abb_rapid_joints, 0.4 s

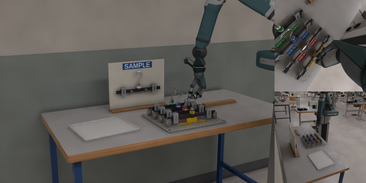R joints 48 45 120 15 135, 356 -312 156, 60 -4 -80, -80 5 -60, 0, tips 17 41 124, 21 53 124, 4 50 121. Torso joints 817. Base. Camera 1334 1128 593, -41 -88 -23, -91 42 -1
MoveAbsJ [48.3,45.2,119.8,15.0,135.3], vmax, fine, tool0;
g_MoveTo 0.0;
Set_thumb [17.0,41.4,123.6];
Set_index [20.9,52.8,124.0];
Set_middle [4.4,49.9,120.9];
Set_torso [817.5];
Set_base [0.0,0.0,0.0];

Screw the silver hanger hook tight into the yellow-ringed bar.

MoveAbsJ [45.9,44.7,119.9,15.7,169.7], vmax, fine, tool0;
Set_thumb [17.8,44.9,122.6];
Set_index [21.0,50.0,122.8];
Set_middle [4.4,50.0,123.3];
